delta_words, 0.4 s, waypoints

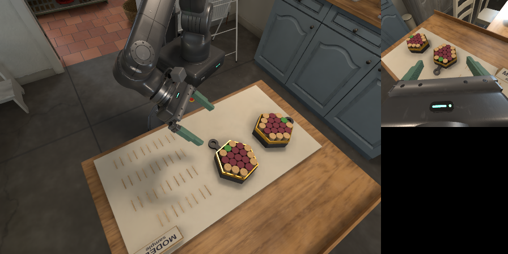R 55 436 307, 78 57 -25, -29 -1 -96, 110. Base. Camera 632, 4 83 56, 100 -4 0

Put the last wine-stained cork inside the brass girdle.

R left 1 up 2 away 1 tipaway 0 B500500500
